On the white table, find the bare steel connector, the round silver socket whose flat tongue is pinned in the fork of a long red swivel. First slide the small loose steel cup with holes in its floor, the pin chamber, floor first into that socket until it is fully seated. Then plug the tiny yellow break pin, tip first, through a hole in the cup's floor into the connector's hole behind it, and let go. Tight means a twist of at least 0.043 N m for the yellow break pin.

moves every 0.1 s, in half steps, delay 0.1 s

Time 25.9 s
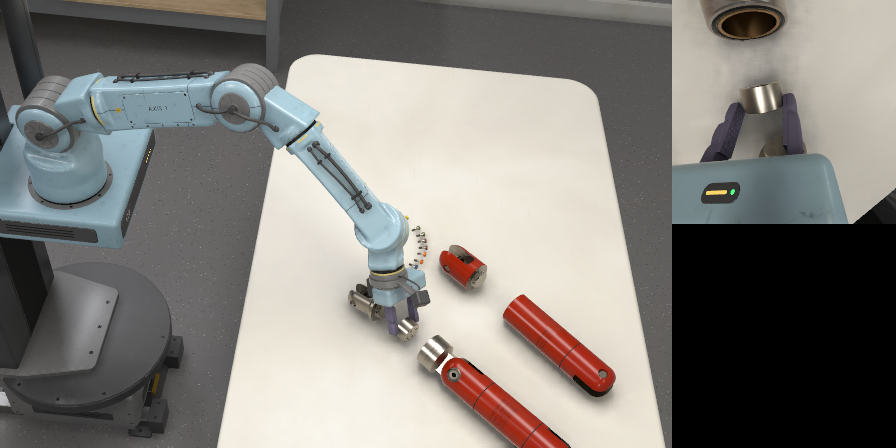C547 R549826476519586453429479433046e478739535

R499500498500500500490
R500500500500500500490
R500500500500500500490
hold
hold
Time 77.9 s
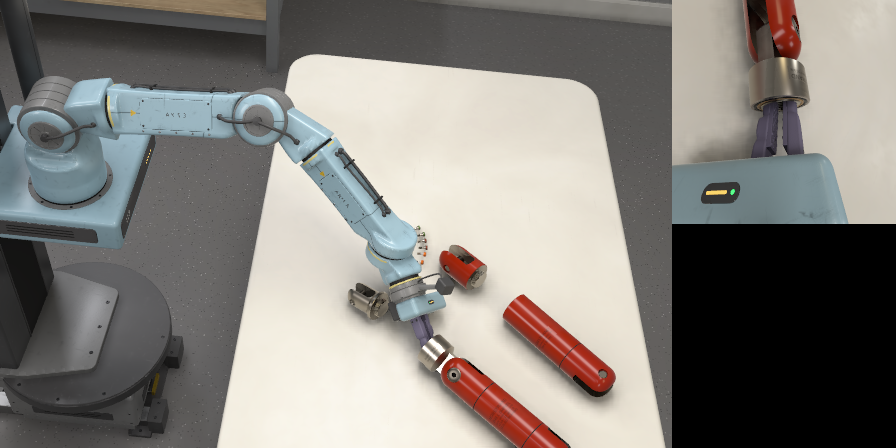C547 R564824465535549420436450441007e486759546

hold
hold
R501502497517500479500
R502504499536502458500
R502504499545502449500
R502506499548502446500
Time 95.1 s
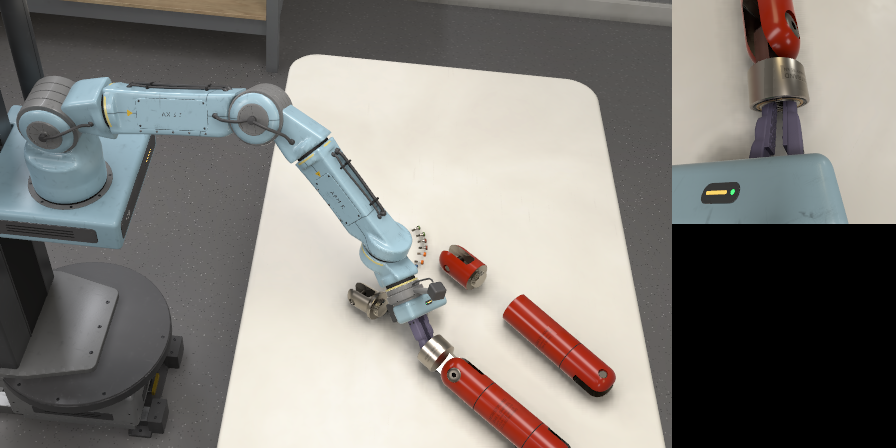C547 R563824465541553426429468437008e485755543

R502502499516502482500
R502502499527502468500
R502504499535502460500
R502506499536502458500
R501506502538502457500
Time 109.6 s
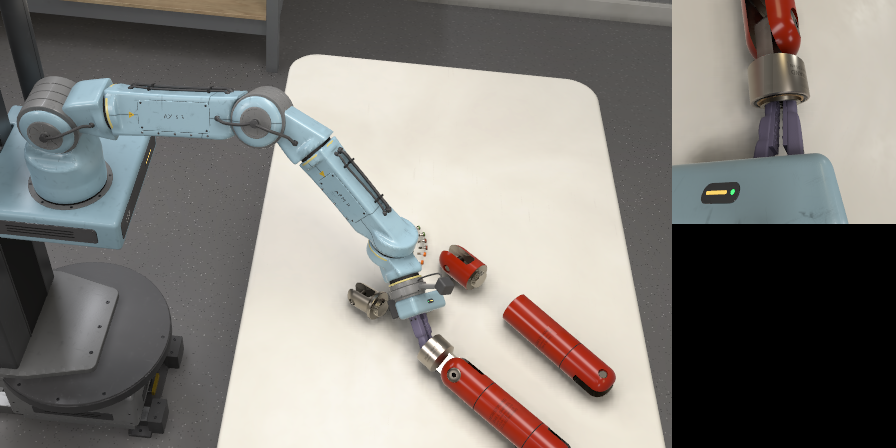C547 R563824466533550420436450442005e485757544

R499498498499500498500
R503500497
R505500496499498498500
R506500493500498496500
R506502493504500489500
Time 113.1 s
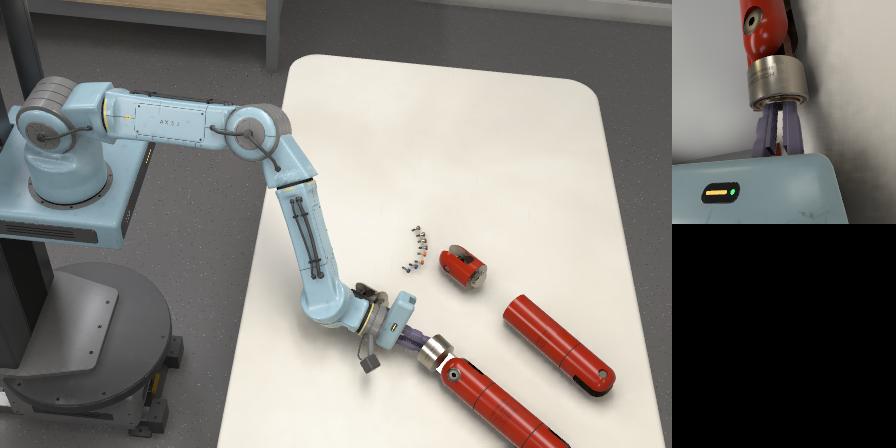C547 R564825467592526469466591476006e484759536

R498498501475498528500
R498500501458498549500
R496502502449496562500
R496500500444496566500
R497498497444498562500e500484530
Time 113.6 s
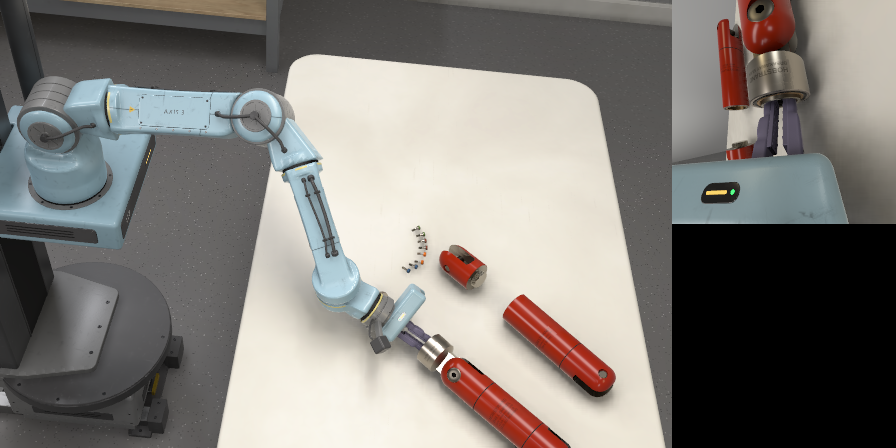C547 R564825467581546462441565453006e486758545

R497498497452498554500e496472500
R497498497456498550500
R499498498456498550500
R501496497457498547500e489478461
R499492494457498547500
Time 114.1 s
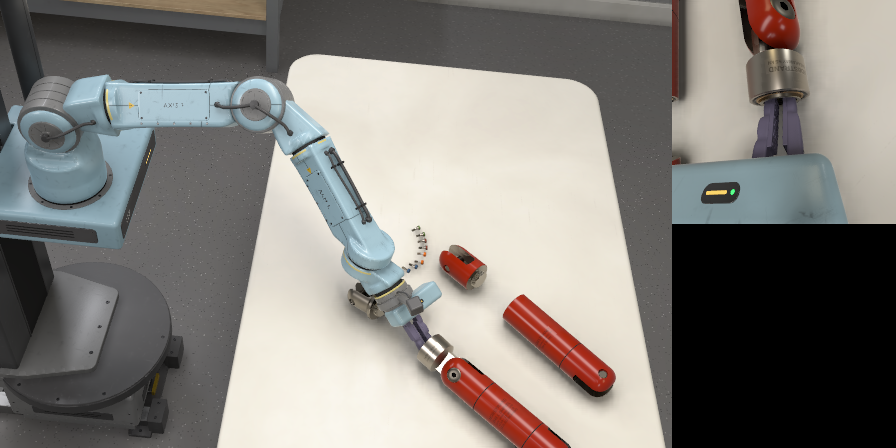C547 R563825467553559439424500434006e485752546

R497498499459498546500
R498498496467500539500
R501500497475500528500
R498502496489500514500
R499500498495500504503
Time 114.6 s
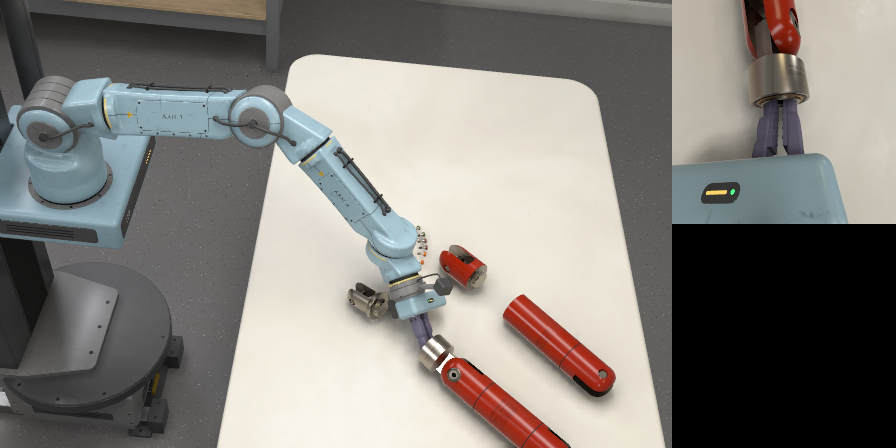C547 R563824466533551421435452441006e485756543

hold
hold
R501500497499498498500
R503500497
R504502494502498495500
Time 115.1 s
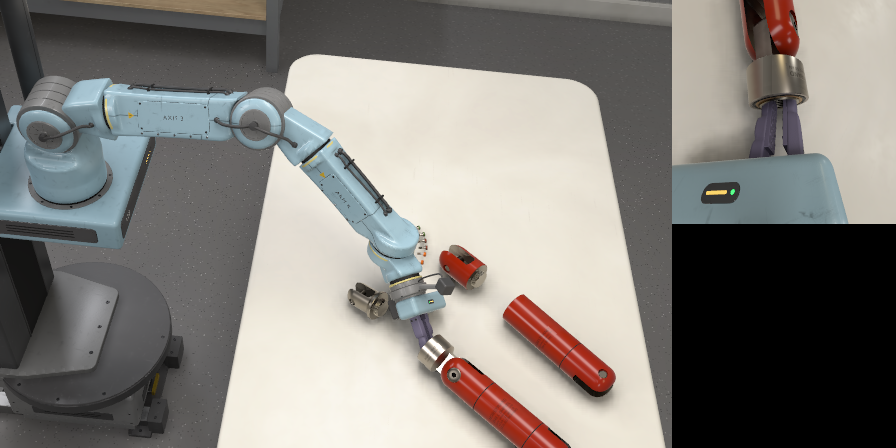C547 R563824465533550420436450442008e485757543

R505502491504498489500
R504502494511500484500
R504502494517502479500
R503502497516500482500
R503500497511500486495
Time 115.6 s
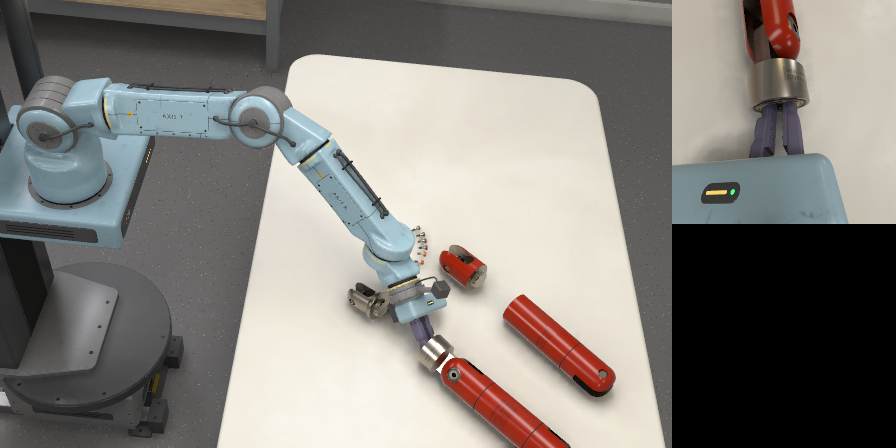C547 R564824465539552424431462439008e485756543

R503500497507502490500
R503500497506502493500
R502500499516500482500
R502502499527500468500
R502504499535502460500
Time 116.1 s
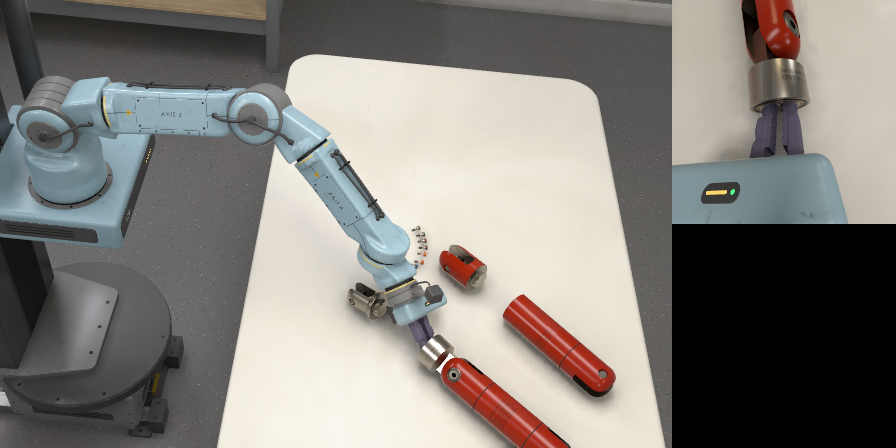C547 R564825465545555430427477435008e484754543

R502504499536504458500e511530541
R502504499538504457500
R503504501544504450500
R504502500546504447500
R504502500547504444500
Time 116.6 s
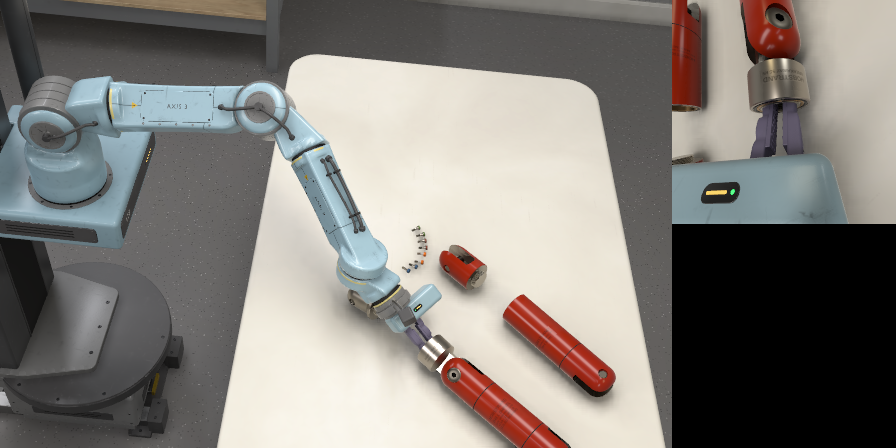C547 R564825465567553448427531439007e486759549

R504502500552504440500
R504500498551504442500
R504500498543502453500
R502500499530502465500
R502500499521502478500
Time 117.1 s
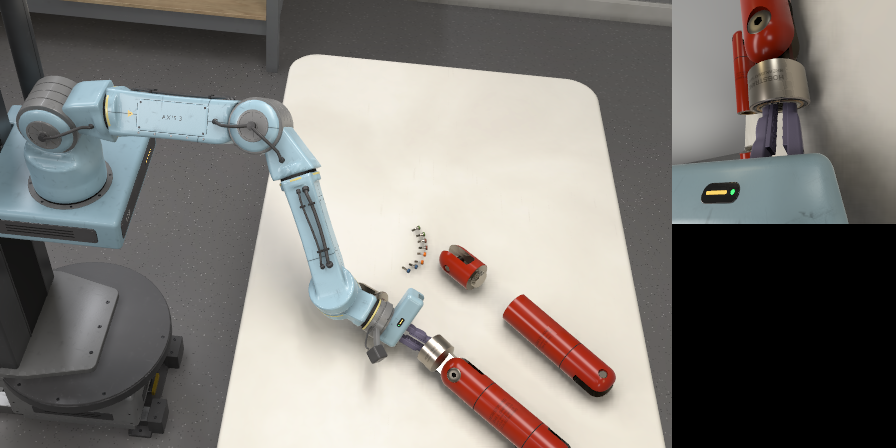C547 R565825466588532465457584467007e484758538

R501500497512502488500
hold
hold
R499500498499502498510
R498502501
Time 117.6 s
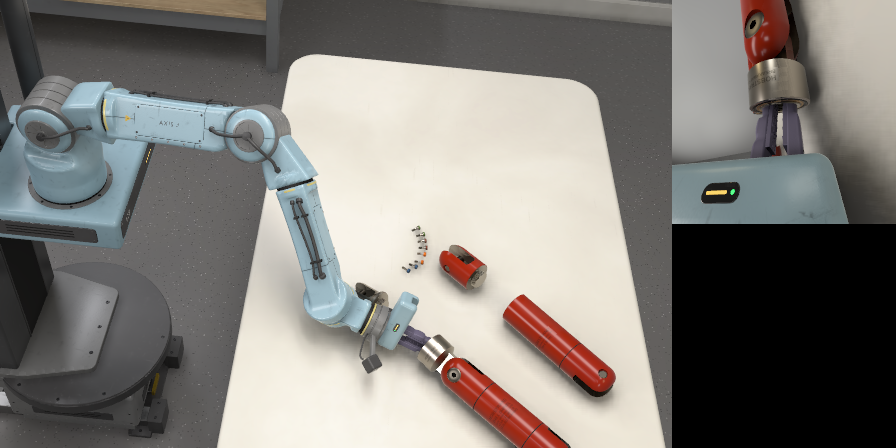C547 R565825466591525467466591476007e484759535

R496502502500500500500
R495500504503496501500
R495498504
R497498503500498500494
R498496505497498503494
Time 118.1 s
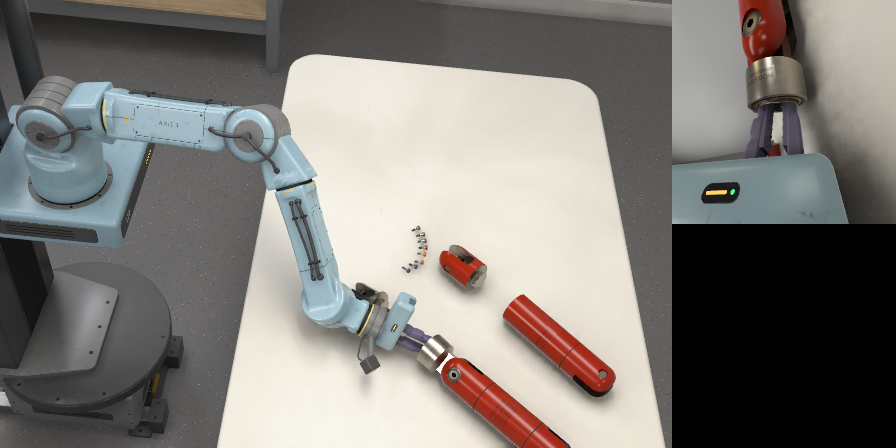C547 R564825466591525468467591476012e483758534

R498496505493498510500
R499500503476496530505
R496500502459496551500
R496500502449496562500
R497502497443496564500
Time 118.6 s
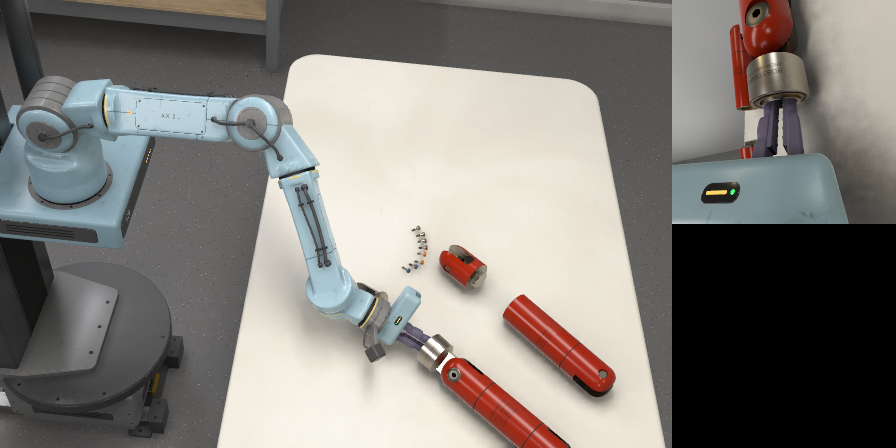C547 R564825467585539466449576460006e485756541

R497500497445498564500e502490534
R497498499449498558500e495474504
R497496497452498554500
R499498498454498553500
R501494497453498551500e497496477
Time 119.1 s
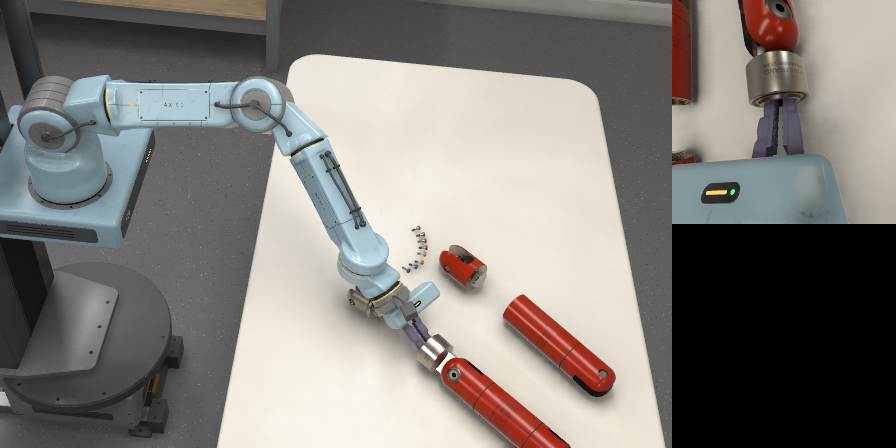C547 R563825466557558442425510435006e485753547

R498496495452498554500
R497500499459498546500
R498498496471498533500
R501498497482500519500
R501500497492500506503
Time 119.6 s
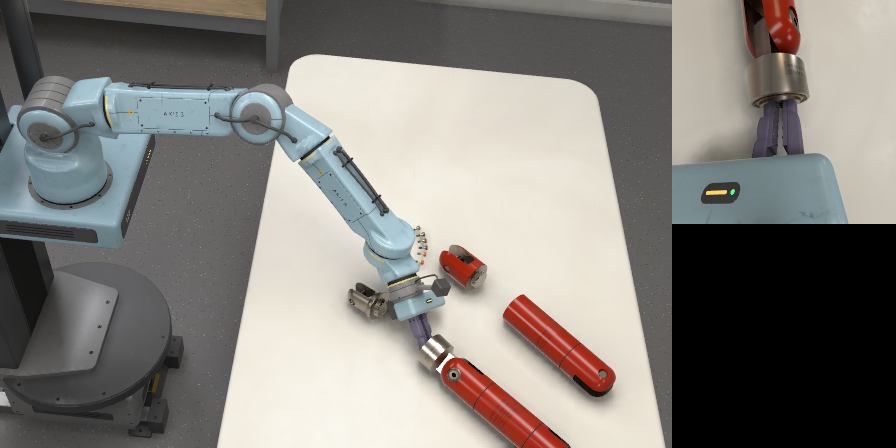C547 R563824466535552422434454440006e485757545

hold
hold
R501498497
R503498497499498498500
R504500494500498496500
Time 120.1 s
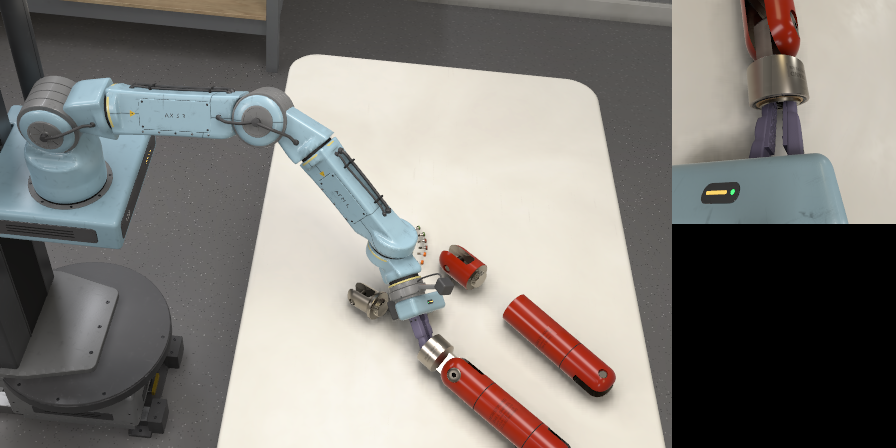C547 R563824465534550420436450442008e486758545

R506502493501500493500
R504502494508500488500
R503502497516500482500
R503502497518500481500
R503502497513500485503
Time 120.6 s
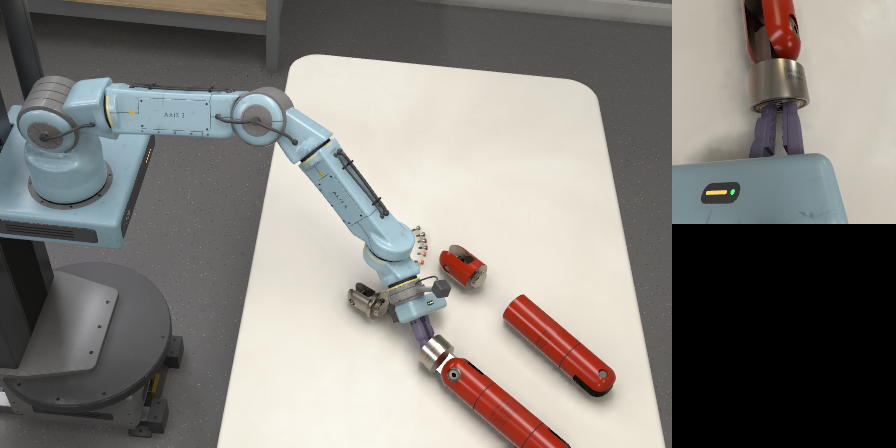C547 R564824465539551423432460439008e485757545

R501502497509500490495
R501502497506500493500
R501502497511502486500
R502502499523502472500
R502504499533502461500
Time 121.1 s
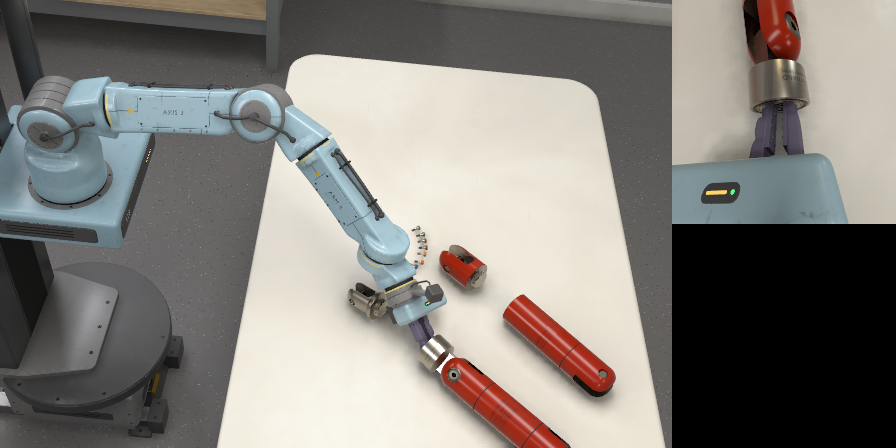C547 R564824465545554428428475436008e485755545

R502506499539504454500
R502506499543504453500
R503504501544504450500
R503504501546504447500
R503504501548502446500
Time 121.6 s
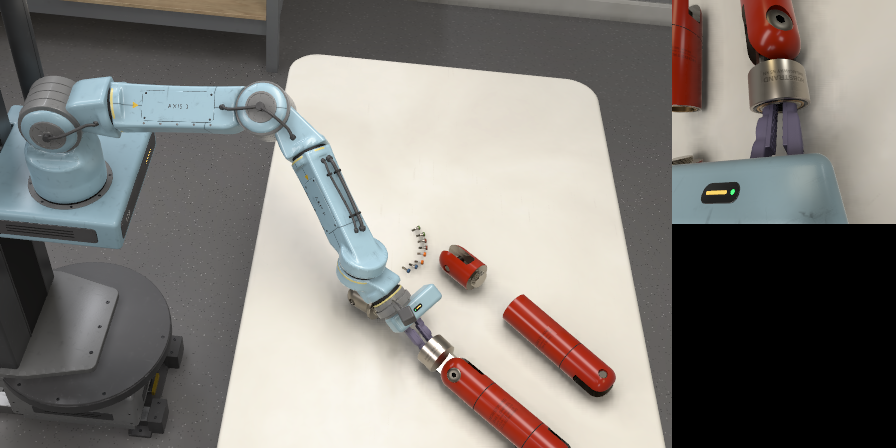C547 R564825465567552447427530438007e487760551

R504502500551502442500
R504502498549504443500
R504500498544504452500
R502500499534502463500
R502500499522502475500
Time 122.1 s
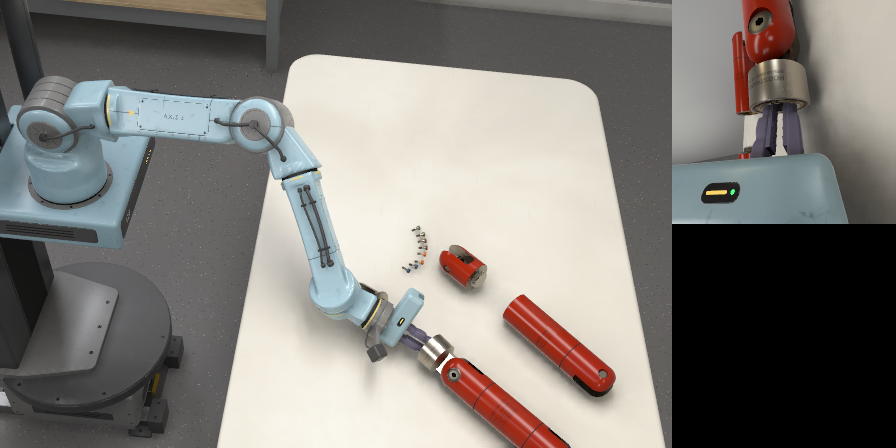C547 R565825466588532464456583466007e485760540

R501500497512502488500
R501500497507500495500
hold
hold
R500502500500502500510
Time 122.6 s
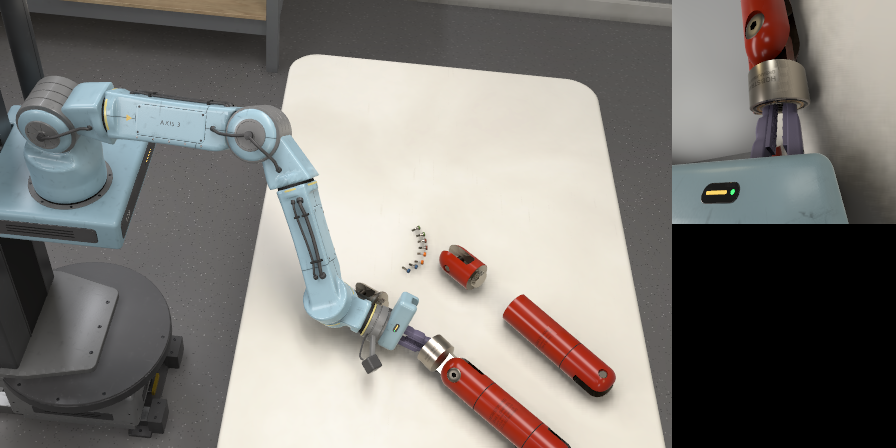C547 R565825466591525467467591476007e484760536

R498502501
R495502502500498500500
R493500505500496500500
R495500504
R498498505501498502494
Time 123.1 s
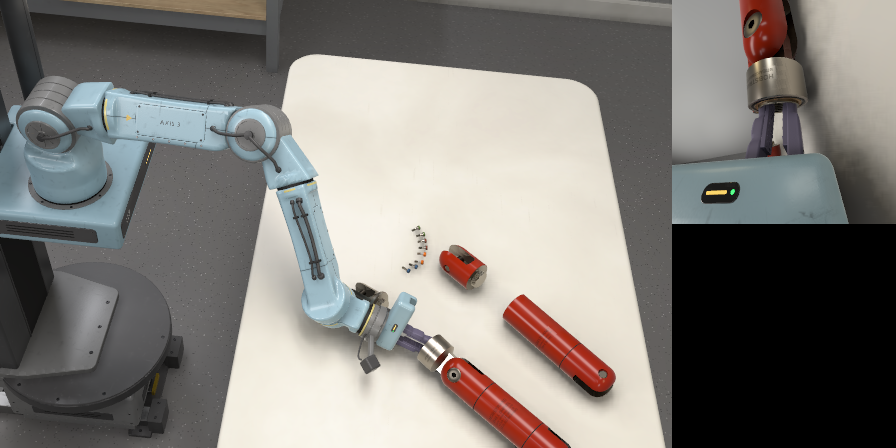C547 R564825466591525468467591476012e484759536

R498496505500496504494
R497500503493496510500
R498500501475498528506
R499500503458496549500
R496500502449496562500
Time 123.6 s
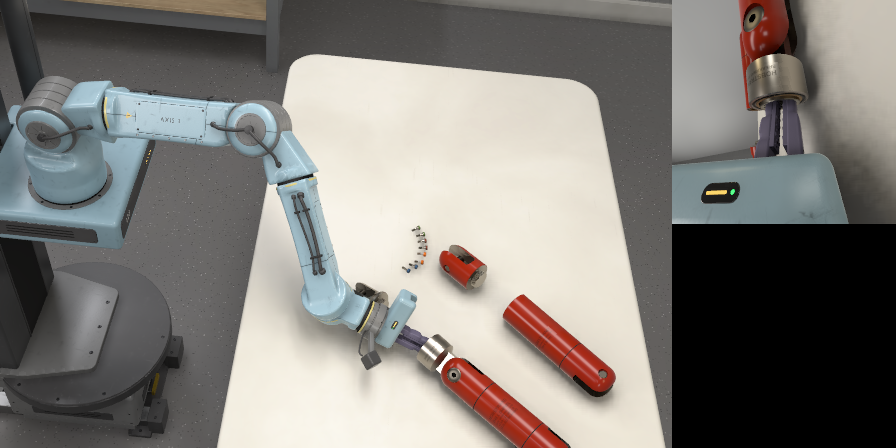C547 R564825467590529469462588471004e484758539

R495500498444498566500
R497498499445498564500e500484530
R498500496451498557500e494472501
R498498495455498552500
R497498499456498550500
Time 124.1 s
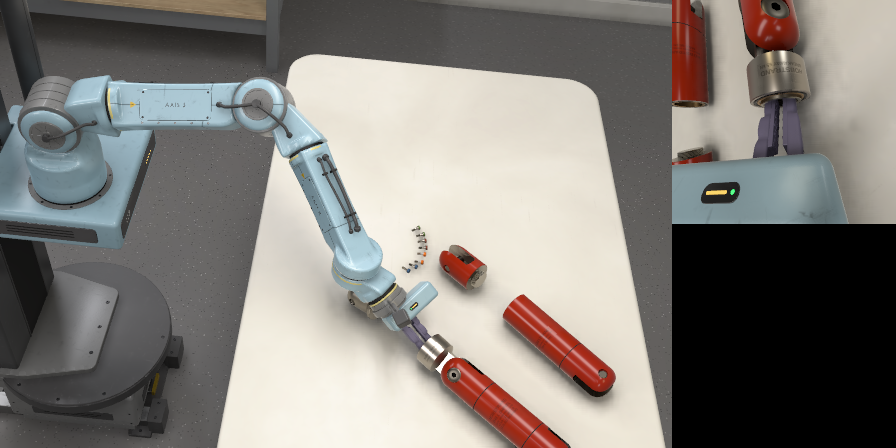C547 R563825466563557448426525438006e485755549

R499494498454498549500e491484469
R498494496455498551500
R499498498457498547500
R498498496466498537500
R501500497478498525500
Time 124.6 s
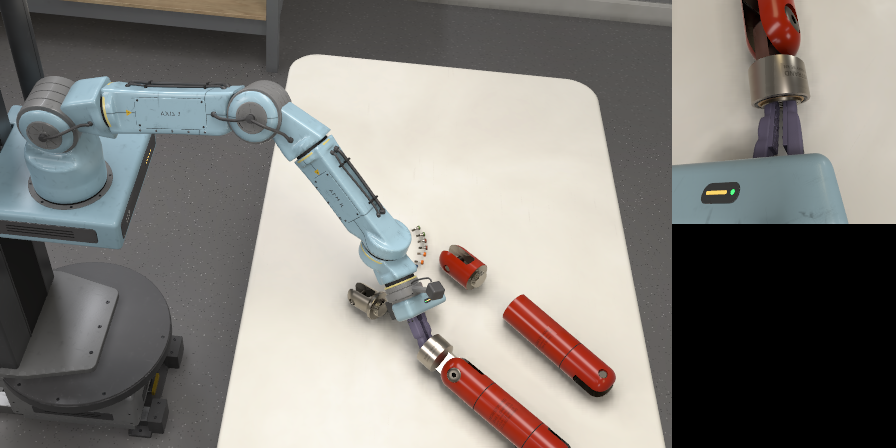C547 R563824466540555427429469437006e484754543

R500498496490500511500
R499500498496500502504
hold
hold
R500500500
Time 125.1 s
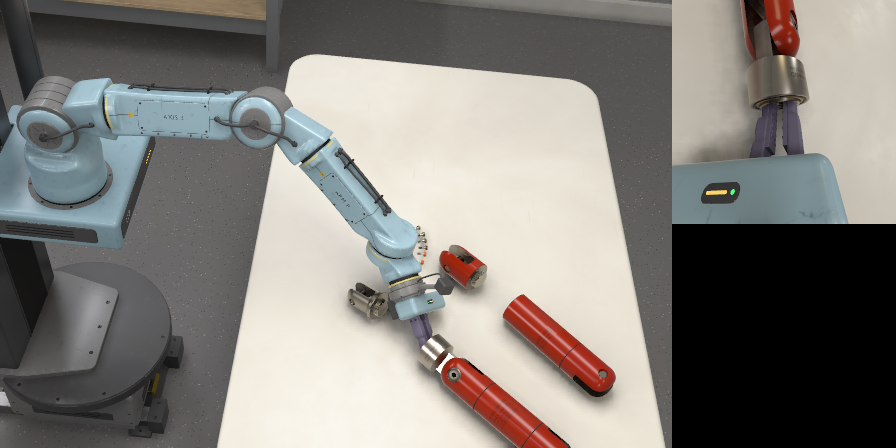C547 R563824465533550420436450442008e485757543

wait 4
R501500497499498498500
R503500497498496496500
R505500496499496494500
R506500493503498492500
R504502494511500486500
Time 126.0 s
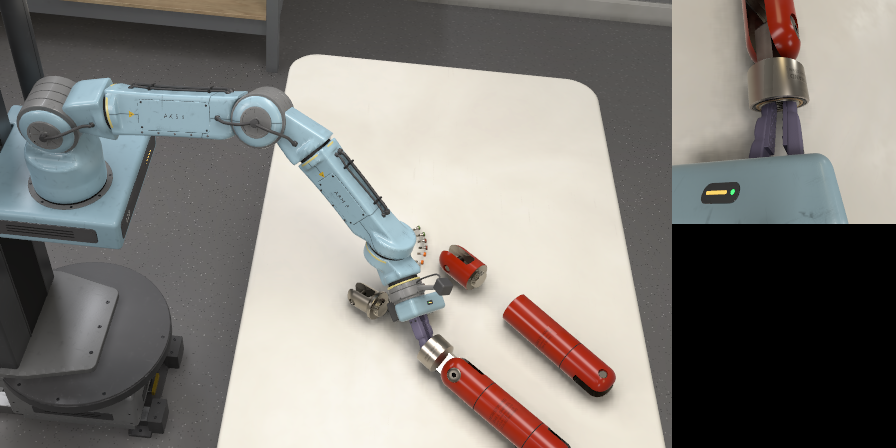C547 R563824465537548421436451441009e485757544

R502502495517502479500
R503502497516502482500
R501502497511500486495
R501500497507500490500
R501500497506502493500
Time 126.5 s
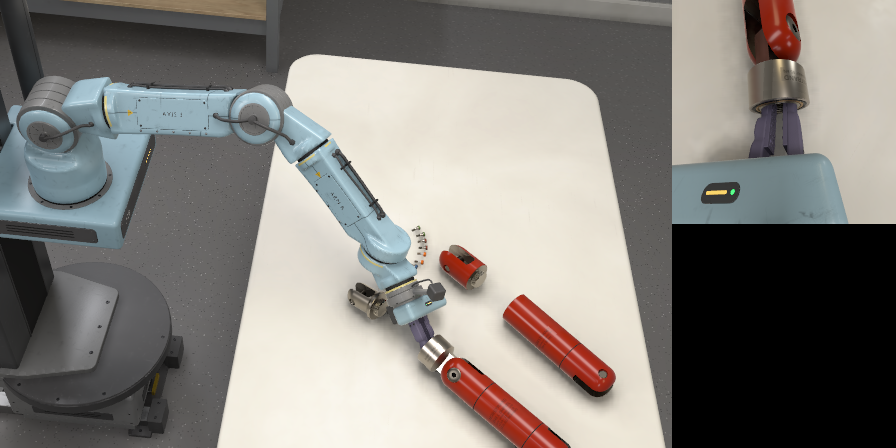C547 R564824464543552426430468436009e485755544

R501502497516502482500
R502504499527502468500
R500504500533502461500
R500504500535502460500e514546546
R502504499537504460500
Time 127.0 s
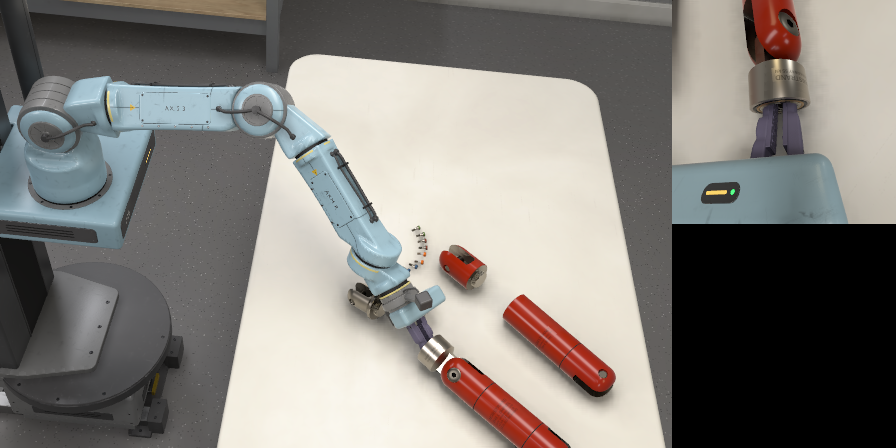C547 R564825465554554436425496434007e486758550

R502504499541504454500
R503504501544504450500
R502502499545502449500
R502502499552502444500
R503502501553504442500
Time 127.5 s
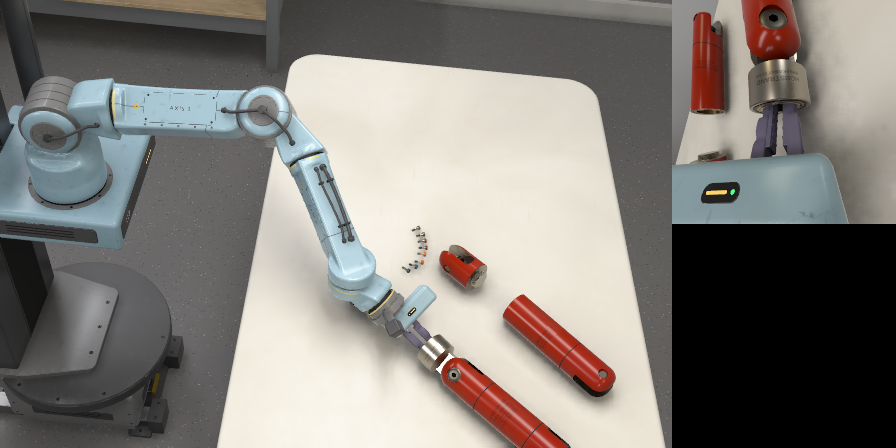C547 R565825465576546454435552445007e487763550

R504500500545504449500
R504500498535502460500
R501500497524502474500e497506473
R501500497515502485500
hold
